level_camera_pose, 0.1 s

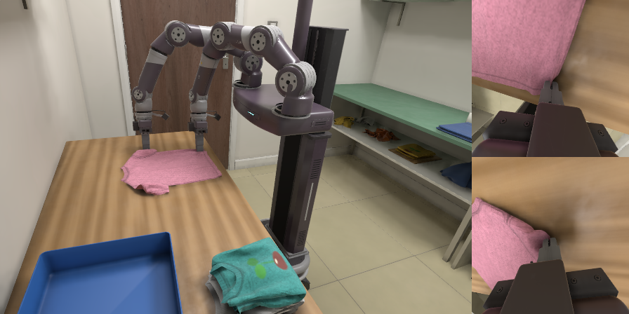R -351 529 1081, 5 97 -22, -36 22 90, 2. L -129 531 1107, 4 98 -21, -36 21 91, 3. Base. Camera 1326, 2 45 89, 100 -5 0
R412632520505597478464522590002 L468633527504598479464521591003 B500500500

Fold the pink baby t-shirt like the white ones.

R411626518501598481464518591003 L468631525503599484464516592004
